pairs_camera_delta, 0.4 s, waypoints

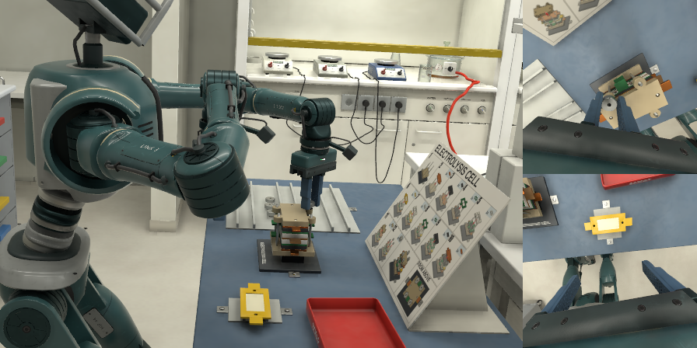R -83 51 1213, -6 96 28, 16 29 -94, 110. L 112 64 1521, -6 96 29, -67 18 -72, 25. Base. Camera 619, 5 -96 -29

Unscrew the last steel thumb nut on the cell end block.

R: position x=+0 y=+0 z=+0 | L: position x=+0 y=+0 z=+1 rotation rx=+0.3 ry=-6.3 rz=-1.9 grip=-25 | base forward=+0 left=+0 turn_left=+0.0
